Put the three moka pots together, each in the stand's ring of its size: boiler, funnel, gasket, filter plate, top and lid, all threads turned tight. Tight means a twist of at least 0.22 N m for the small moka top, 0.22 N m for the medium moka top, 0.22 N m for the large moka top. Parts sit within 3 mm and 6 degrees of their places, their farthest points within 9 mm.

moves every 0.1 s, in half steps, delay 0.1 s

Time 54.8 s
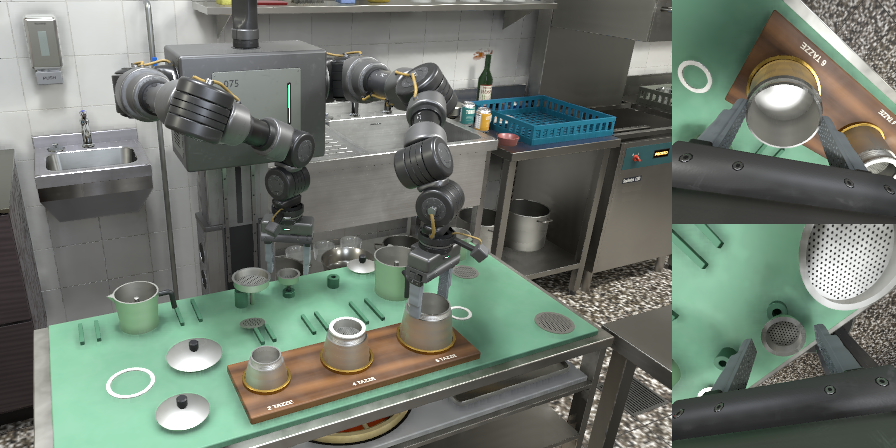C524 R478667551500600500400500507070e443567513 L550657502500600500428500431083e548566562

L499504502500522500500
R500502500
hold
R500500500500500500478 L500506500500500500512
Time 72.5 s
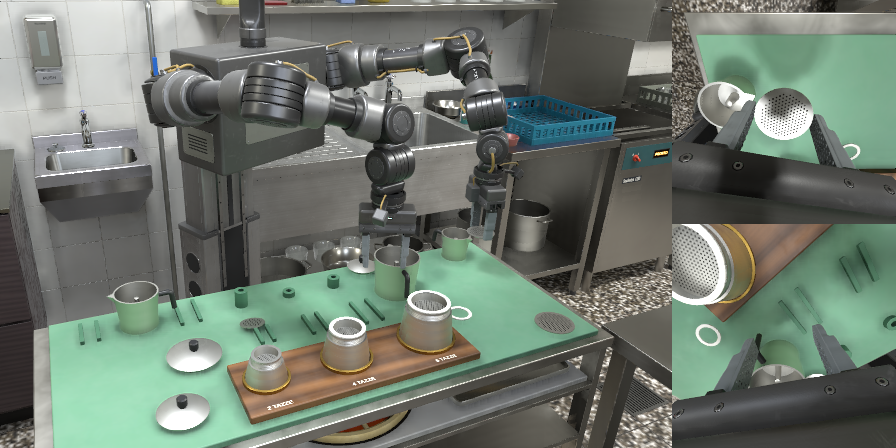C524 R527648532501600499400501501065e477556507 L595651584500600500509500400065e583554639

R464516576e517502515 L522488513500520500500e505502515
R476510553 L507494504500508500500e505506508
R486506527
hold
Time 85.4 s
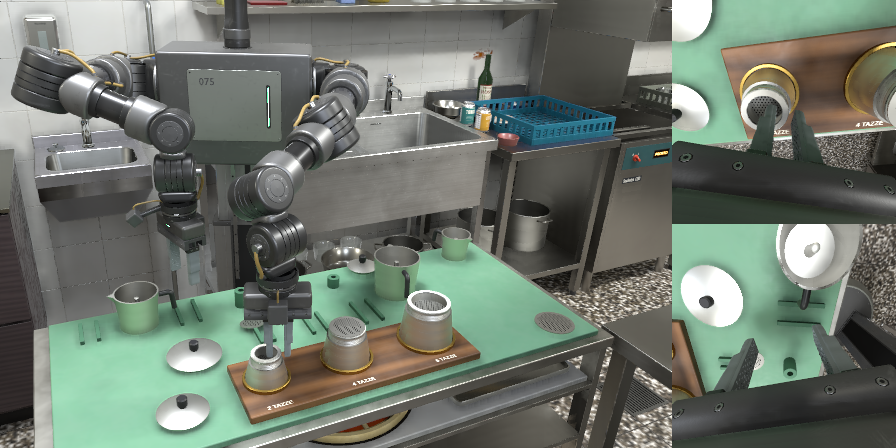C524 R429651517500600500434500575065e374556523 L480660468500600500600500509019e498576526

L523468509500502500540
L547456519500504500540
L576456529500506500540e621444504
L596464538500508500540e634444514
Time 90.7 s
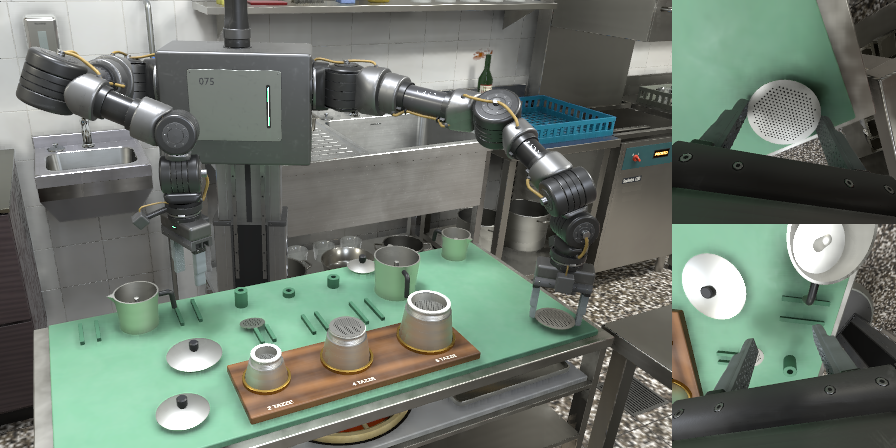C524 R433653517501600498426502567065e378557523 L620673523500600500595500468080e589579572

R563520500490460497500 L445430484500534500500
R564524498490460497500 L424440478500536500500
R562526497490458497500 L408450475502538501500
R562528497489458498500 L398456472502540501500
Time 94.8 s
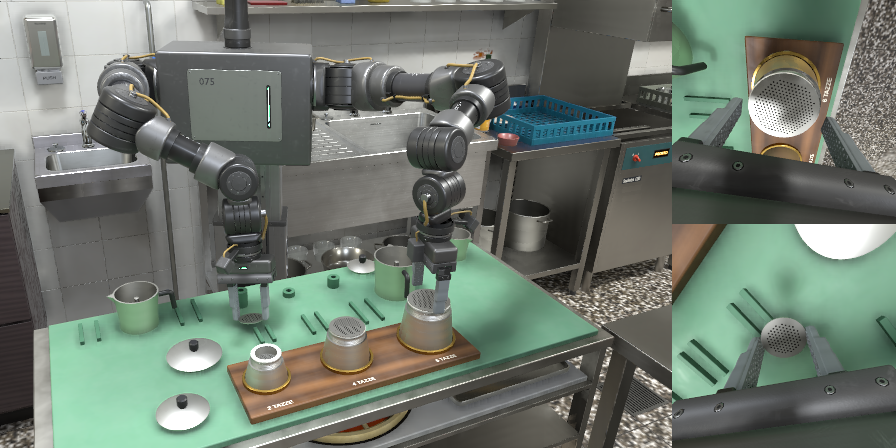C524 R460671513507598484401509512050e401571524 L547650504499600500531500405093e574560554

R431438431510536499500 L414478542501462498500e481472489
R418454419510536499500 L406490549500460500500e475478483
R414462414510536499500 L401498549500460500500e471480478
R413470411511534502500 L402504551502460501500e463490471
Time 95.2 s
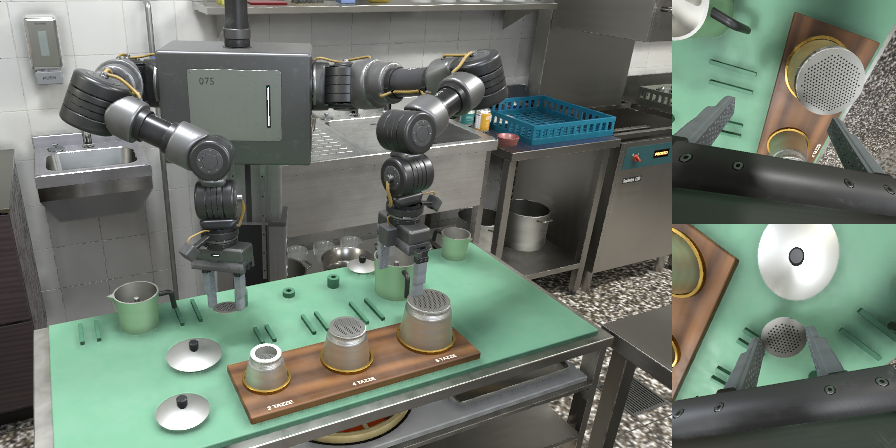C524 R447659500505599489407509535050e388565522 L531646512500600499553499415109e570555552

R413474411510534503500 L403506550502460501500
R413480411508534502500 L409510548502460501500
R415484412508534502500 L416512543501464503500
R415488412508534502500 L434512533501472503500
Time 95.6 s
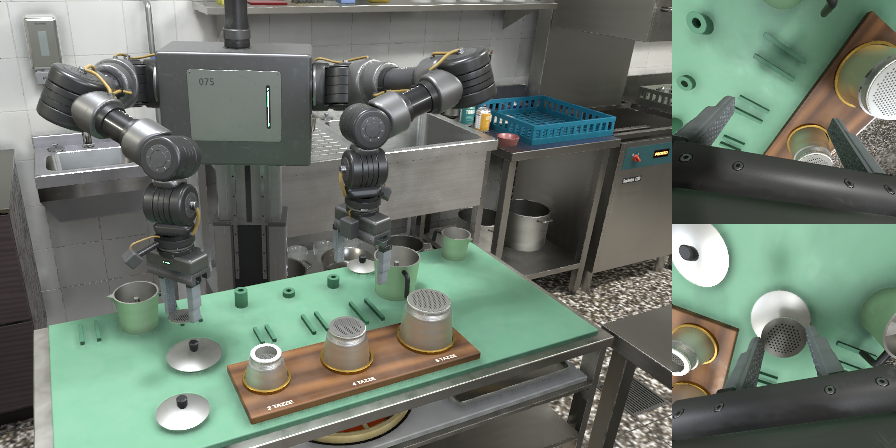C524 R430655483502600495417505556050e383564522 L512648521500600500573499432109e562556545

R420490420508532502500 L456508523500482500500
R439494438505526503500 L479504511500490500500
R460496458502518504500
R483498478
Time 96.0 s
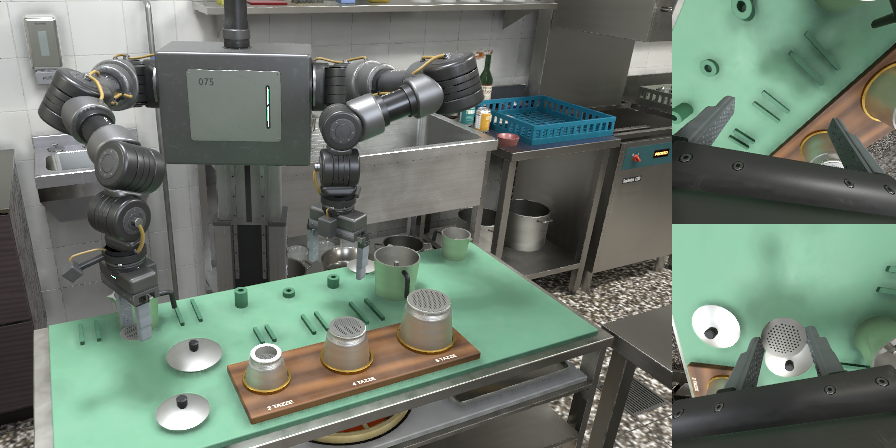C524 R416653469501600500430500572050e388567522 L504649525500600499581499441109e558557542

hold
hold
R497500501
hold
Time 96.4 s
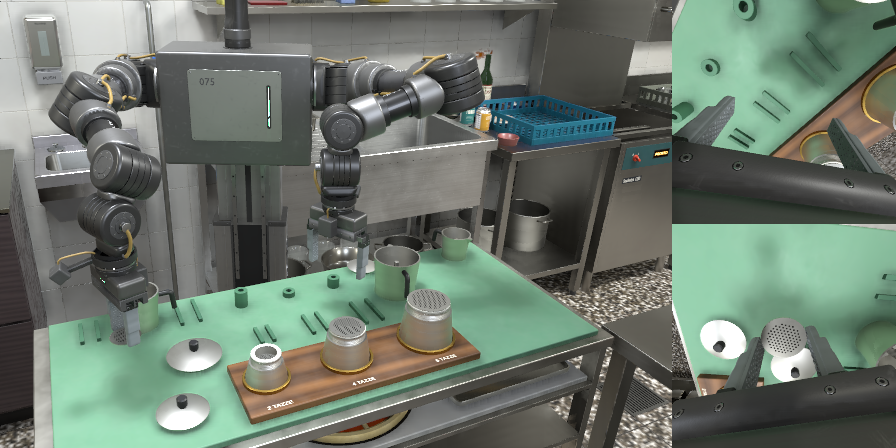C524 R415653467500600500432500573050e389568522 L505649525500600500581500441109e558557542

hold
B500500501
B500500509
B500500525
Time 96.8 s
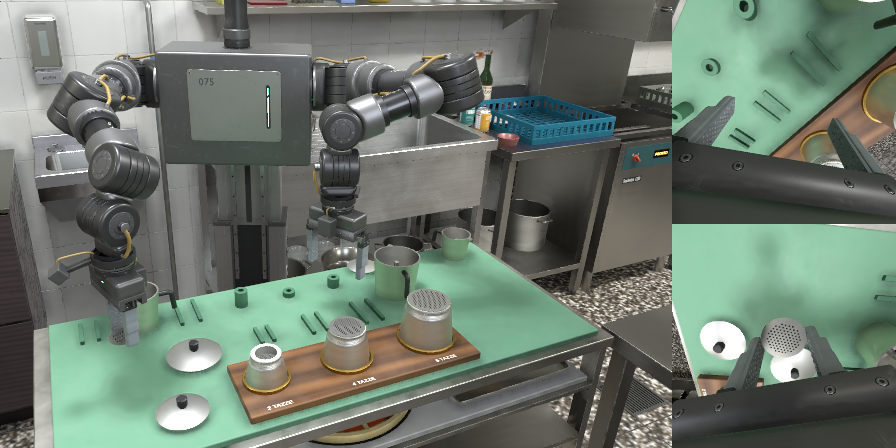C524 R415653467500600500432500573050e390568521 L505649525500600500581500441109e559557543

R504498500 L502500501 B500500544
L505500503 B500500558
R511498502 B500500567
L507500504 B500500569
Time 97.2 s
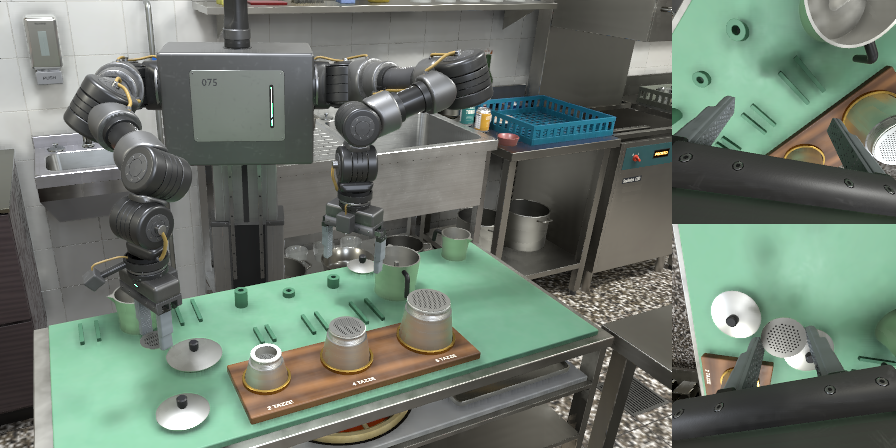C524 R437653465500600500423500563050e408568515 L518649535500600500588500452109e571557561

B500500567
L497498501 B500500557
B500500546
R496500500 B500500528
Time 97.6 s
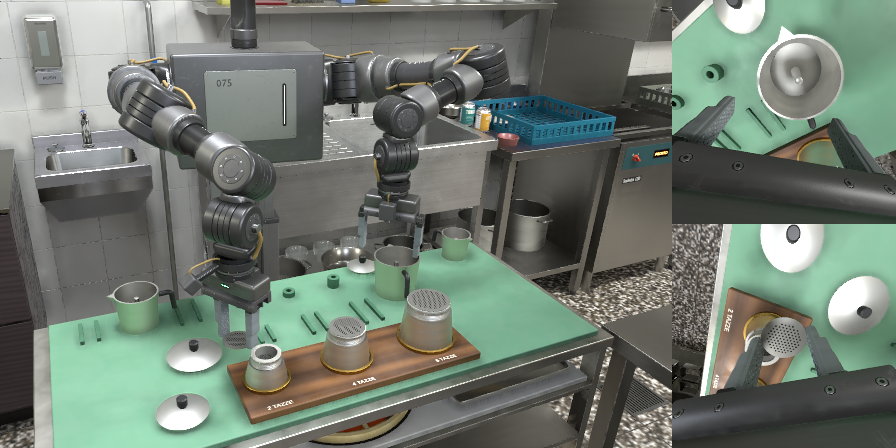C524 R469653467499600500412500548050e429568511 L536649551500600499595500469109e582557585

R496500500501500498500 L497500498 B500500512
R492500498 L496500495
hold
R497500498
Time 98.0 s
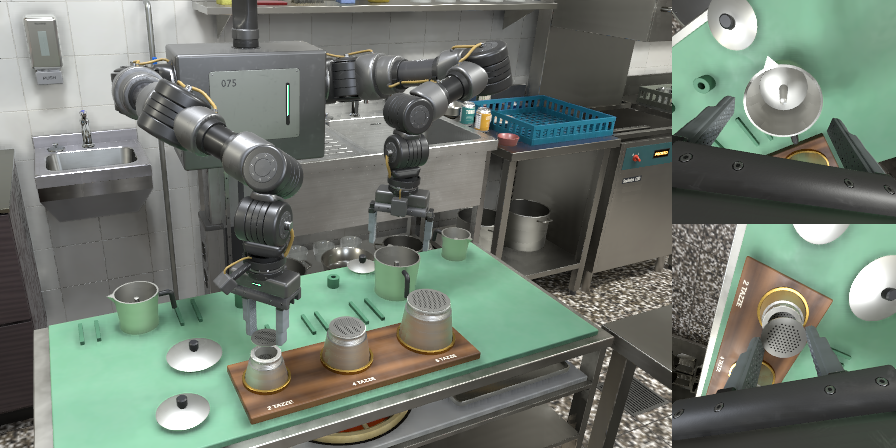C524 R474653468500600500411500545050e431568510 L539649553500600499596500472109e583557587

hold
hold
hold
hold
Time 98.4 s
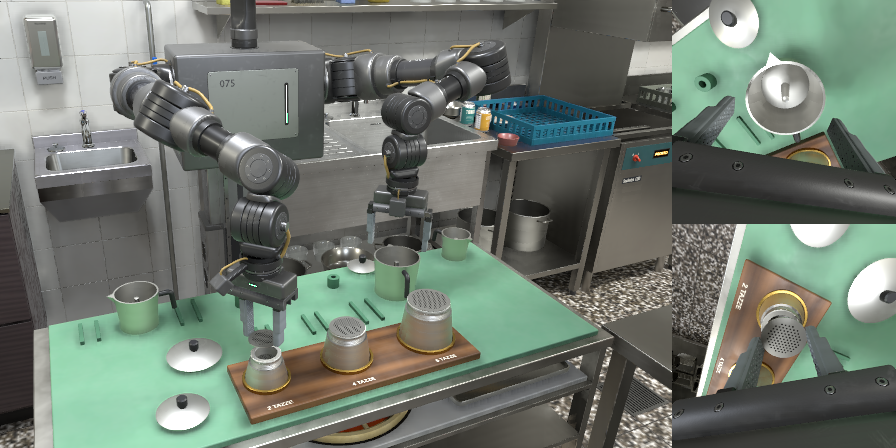C524 R474653468500600500411500545050e431568510 L539649553500600500596500472109e583557587

hold
R498506499 L499508502
R501512498 L501518503
R503520499 L502536504
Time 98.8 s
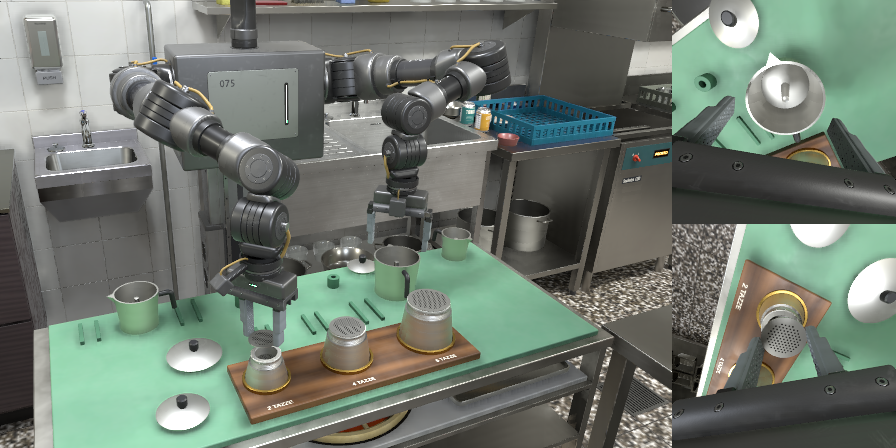C524 R474653468500600500411500545050e431568510 L538650553500600500596500472109e583558587

R504522498 L502548504
R504524498 L501550503
R501520498 L498542499
R500516500 L498528499500500500500
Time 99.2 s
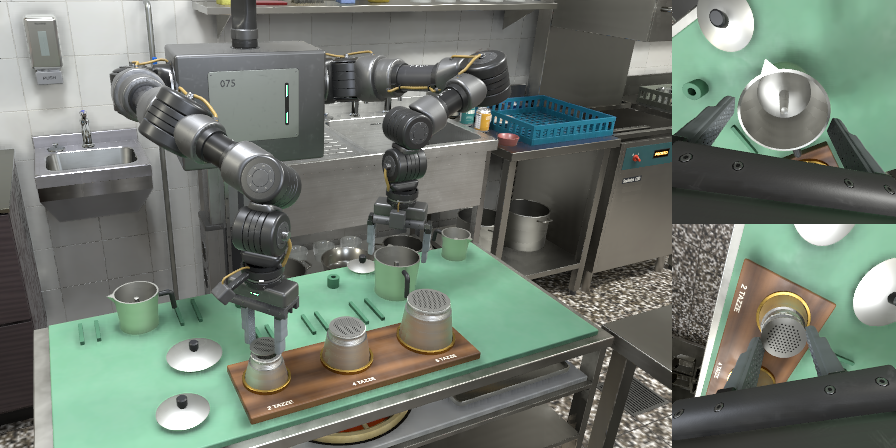C524 R475658467500600500411500545050e433572511 L539659554500600500596500472109e583564586

R500508500 L499516502
R500504500
hold
L500500500
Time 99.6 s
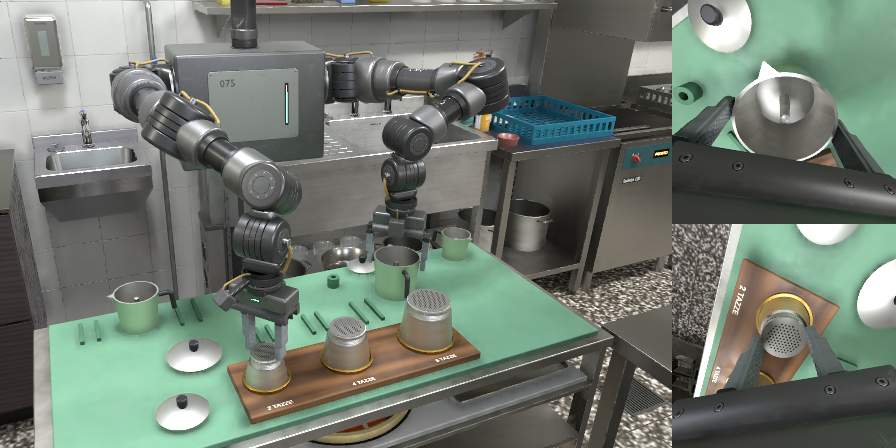C524 R475660467500600500411500545050e433573511 L539662554500600500596500472109e583566585

R500498500500500500514 L500500500500500500482
hold
hold
hold
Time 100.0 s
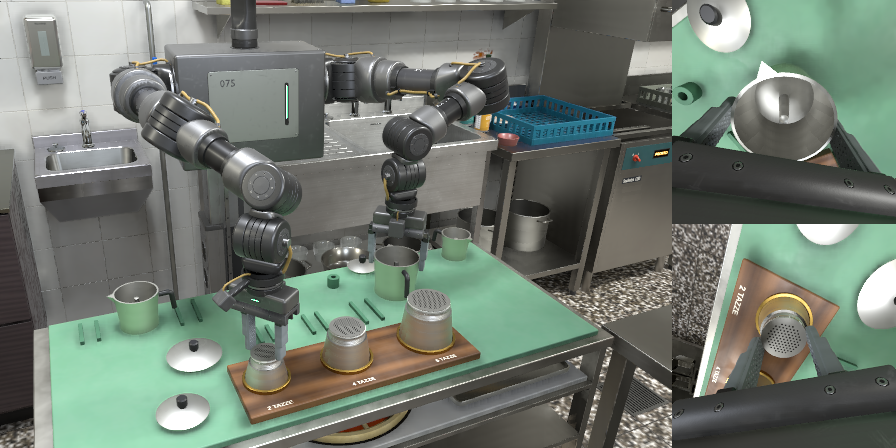C524 R475659467500600500411500545058e433573511 L539662554500600500596500472103e583566585

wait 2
L500498500
R494492503500498500500 L500490500501498498500
R487486506500494500500 L500474500501492498500
R468476516500486500500 L499448495500482500500
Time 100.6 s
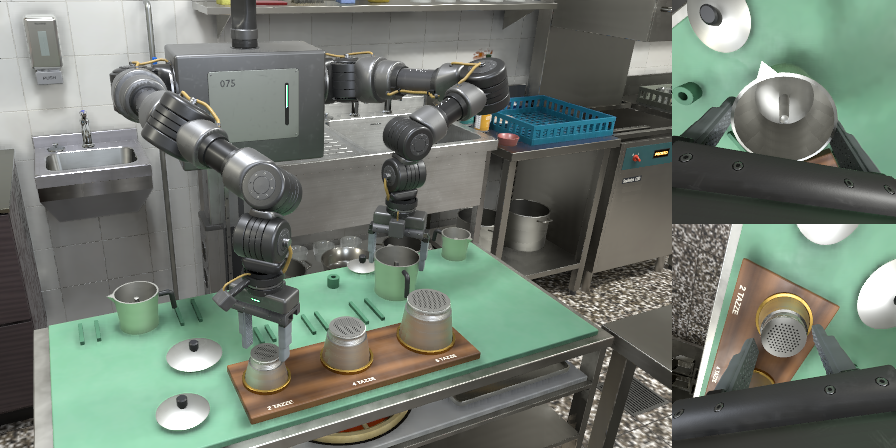C524 R474659468500600500410500544064e431571510 L539661554500600500596500473103e583565585

R445476530500480500470 L501428487500472500500e498446511
R422480542498474499500 L503412472500464500500e487426506
R408494550500470500500 L507410457500460500500e477420500
R401508553500468500500 L510416443498458499500e474430496
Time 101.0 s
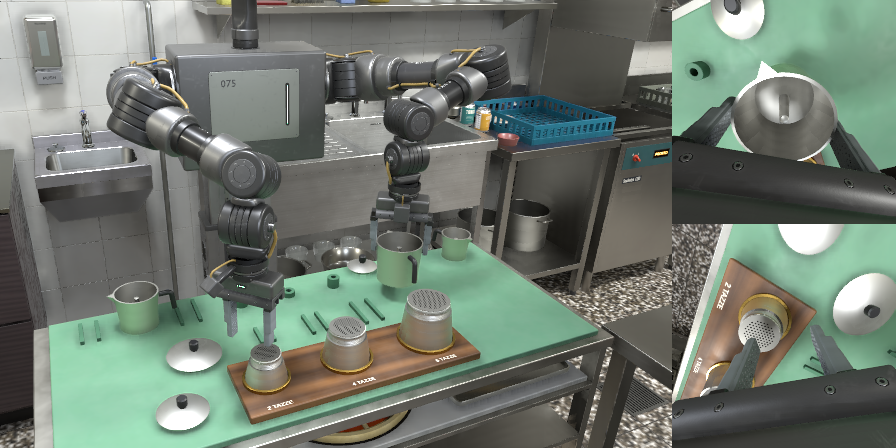C524 R463655473500600499405500532046e410564503 L540647550500600501600500492103e581553587

R404522552503468499500 L514426434498458499500e473450491
R412532550502470501500 L519442425498456499500e468470479
R420536545502474501500 L521454417500456500500e464482470
R439530536500480500500 L521472410500456500500e459492459
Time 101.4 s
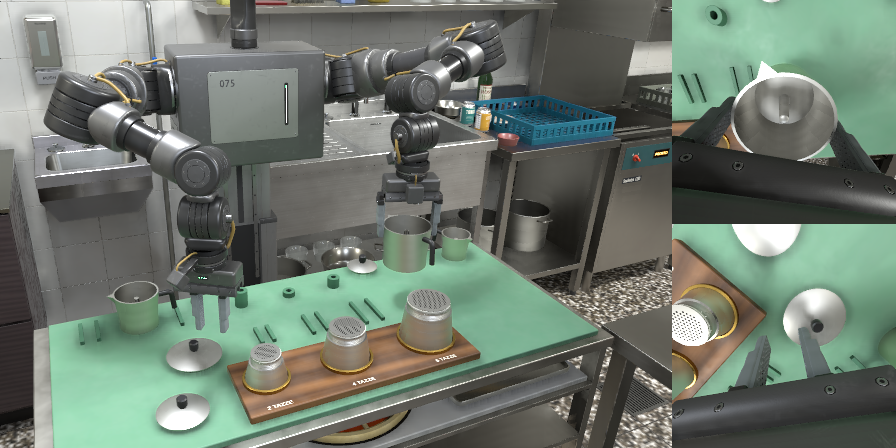C524 R445659483500600499401500511034e391564501 L542634537500600500598500521103e575545583

R459520522500488500500 L521484406498458499500e452502451
R479510511502494501500 L521492401498456499500e447510445
L524496400498456499500e438516440
L526500401498458499500e430520438
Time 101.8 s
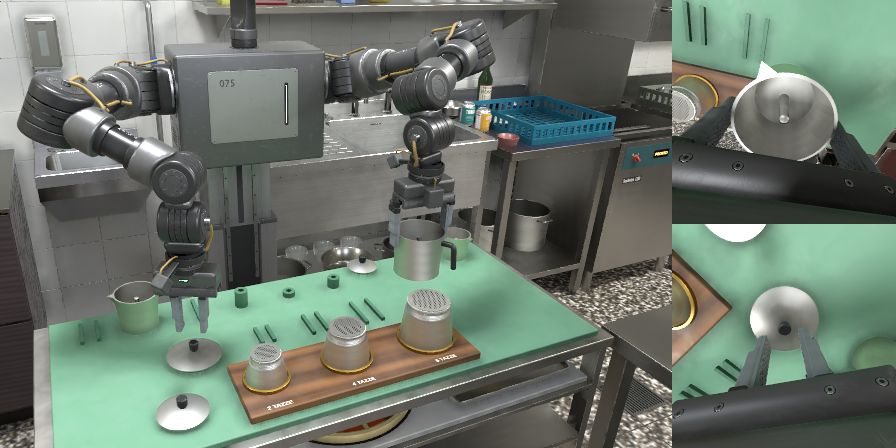C524 R438663487500600500400500503034e386565501 L546631519500600501587500549103e565547573

R502500501500500500500 L523500407498462499500
L517498429498470499500
L510498452499480497500
L505498480499490497500
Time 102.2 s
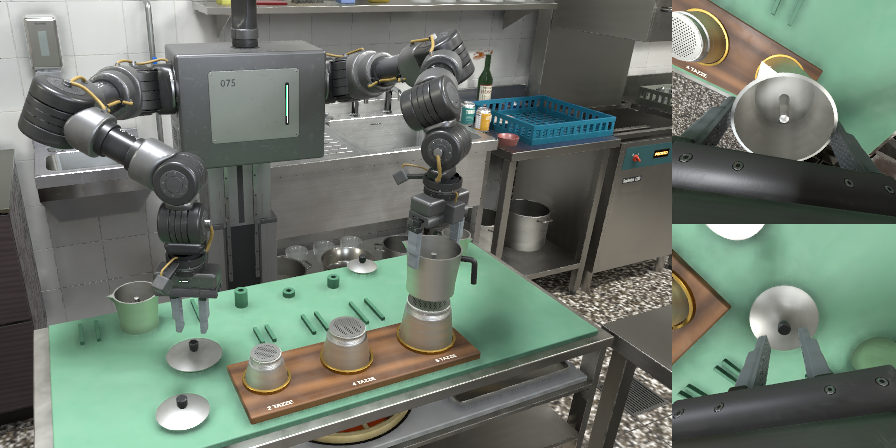C524 R438663487500600500400500503034e386565501 L551631502499600500573500568103e552551563

L502498492
L502498501
hold
hold
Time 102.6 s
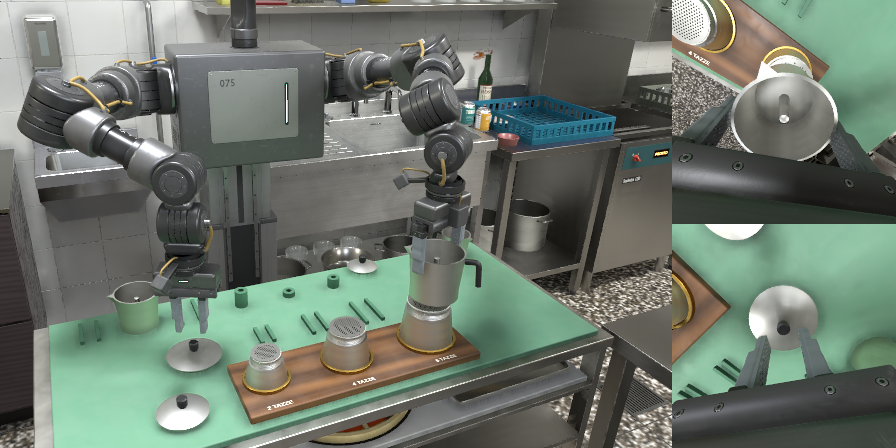C524 R438663487500600500400500503034e386565501 L551631501500600500571500570103e551552562

L495504504500496500500
L493510508500490500500
L495522513500486500500
L496530511500486500500
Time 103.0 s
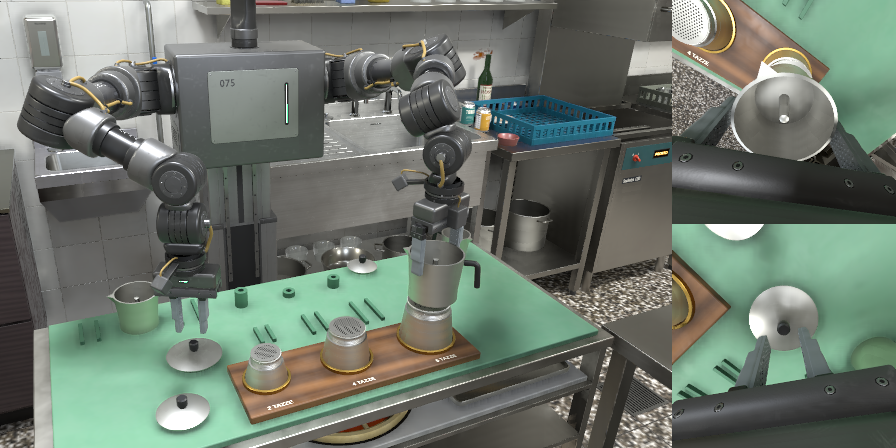C524 R438663487500600500400500503034e386565501 L550633501500600500568500573103e552553562

L498530508500486500500
L498522503500486500500
L497512501
L497508501
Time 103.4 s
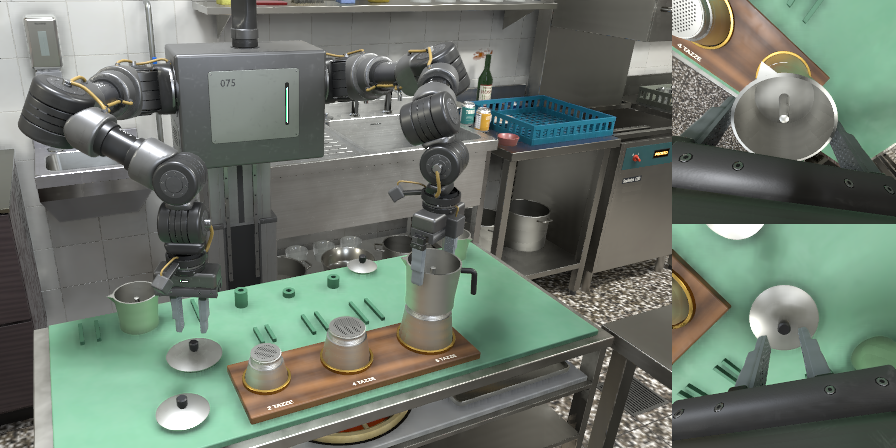C524 R438663487500600500400500503034e386565501 L550638503500600500561500579103e554556562

L499506502
L502510501499508502500
R500500500 L500512500499546502500
L500512500500590500500e496484502
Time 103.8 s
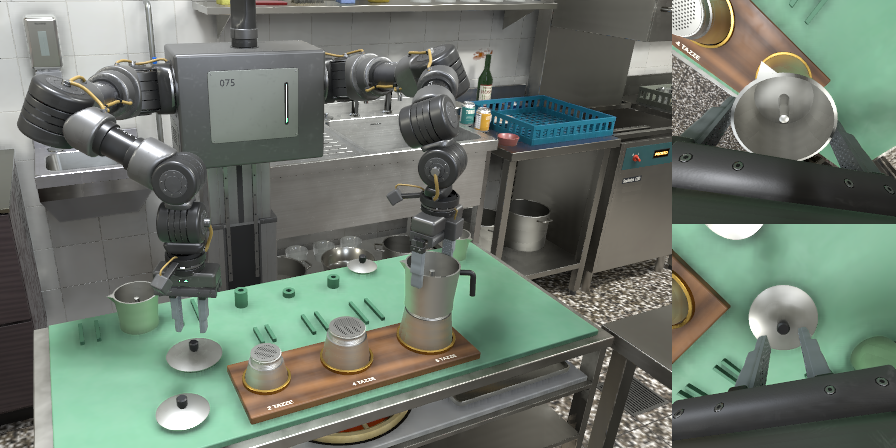C524 R438663487500600500400500503034e386565501 L550639503500600500563500577103e554556562

L500512500500618500500e494476503
L502512501502624501500
L502512501502624501500
L502512501503624499500e496498500
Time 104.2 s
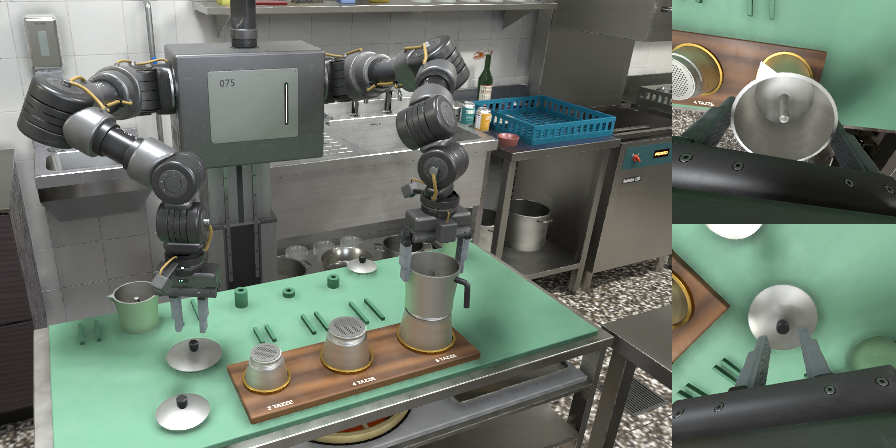C524 R438663487500600500400500503034e386565501 L550639503500600500599500512103e553552563

L502512501501624498500e499506497
L502512501500626500500e501508498
L502510501500626500500e501506498
L502510501500626500500e501508498
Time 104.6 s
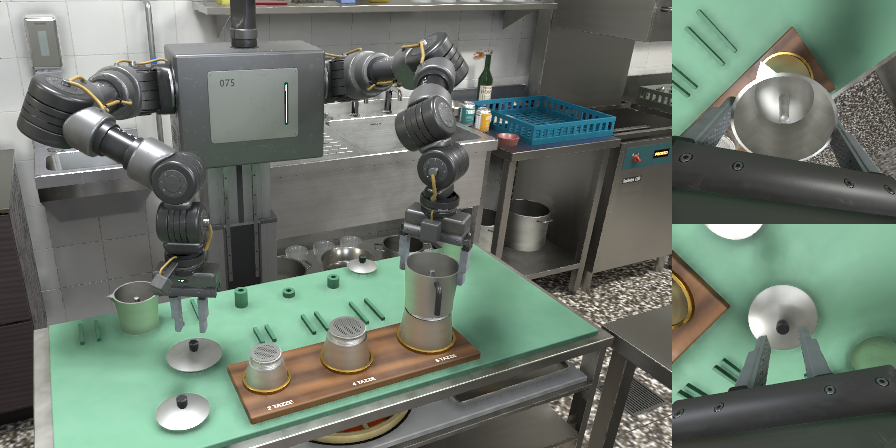C524 R438663487500600500400500503034e386565501 L549639503500600500576500435102e553552563

L502510501500624500500e503506499
L502510501500626500500e501506498
L503510499500624500500e501506498
L503510499500626500500e503508499
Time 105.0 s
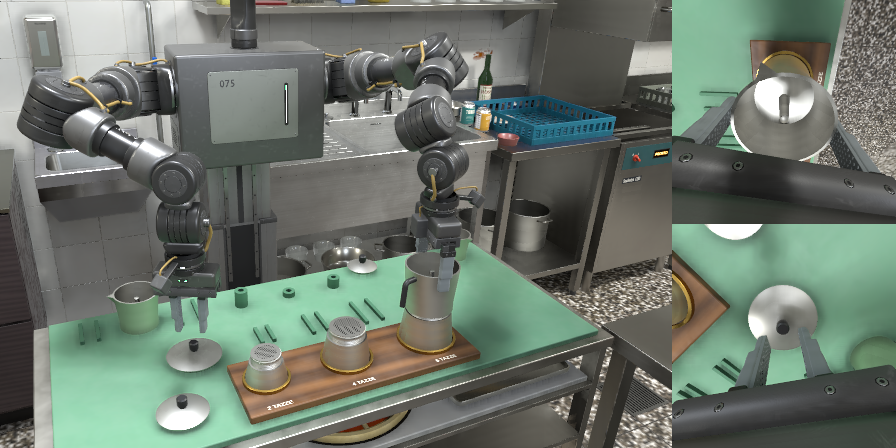C524 R438663487500600500400500503034e386565501 L549639503500600500504500400102e552552563

L503510499500626500500e503508499
L503510499500624500500e504508500
L503510499500626500500e501506498
L503510499500626500500e502502501
